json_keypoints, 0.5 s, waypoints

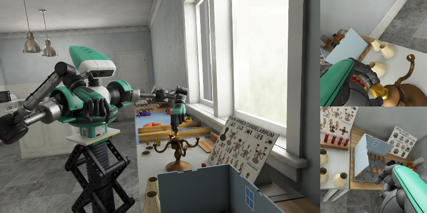R 436 -335 383, -1 0 -100, 98 18 -1, 40, tips 15 9 117, 15 85 118, 6 43 74, -10 40 66, -22 39 59. L 502 134 234, -1 -2 -100, -26 97 -1, 23, tips 14 -27 124, 24 -65 126, 6 -64 125, -10 -42 56, -22 -42 51. Base. Camera 1044 -833 538, -54 83 -16, 84 54 -8
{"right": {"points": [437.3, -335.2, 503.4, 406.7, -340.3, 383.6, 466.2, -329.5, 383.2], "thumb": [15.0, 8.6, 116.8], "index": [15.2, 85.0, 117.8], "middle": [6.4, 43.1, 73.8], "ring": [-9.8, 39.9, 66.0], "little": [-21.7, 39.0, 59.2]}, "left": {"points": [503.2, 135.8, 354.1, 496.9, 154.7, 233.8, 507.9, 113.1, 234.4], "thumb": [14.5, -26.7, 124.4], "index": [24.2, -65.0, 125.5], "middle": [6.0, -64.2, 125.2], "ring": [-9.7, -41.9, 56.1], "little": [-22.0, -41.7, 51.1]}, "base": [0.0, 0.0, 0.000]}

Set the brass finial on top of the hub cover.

{"right": {"points": [436.7, -335.3, 503.5, 406.4, -340.5, 383.6, 465.9, -329.4, 383.4], "thumb": [14.9, 8.5, 116.8], "index": [15.2, 84.5, 117.8], "middle": [6.4, 43.6, 73.4], "ring": [-9.8, 40.2, 65.9], "little": [-21.4, 39.0, 58.9]}, "left": {"points": [503.6, 136.4, 348.8, 498.1, 148.2, 228.7, 505.4, 120.9, 229.0], "thumb": [15.6, -36.0, 122.3], "index": [22.8, -58.1, 123.6], "middle": [6.0, -61.1, 124.1], "ring": [-9.8, -42.1, 55.9], "little": [-21.5, -41.2, 51.7]}, "base": [-0.2, -0.1, 0.000]}
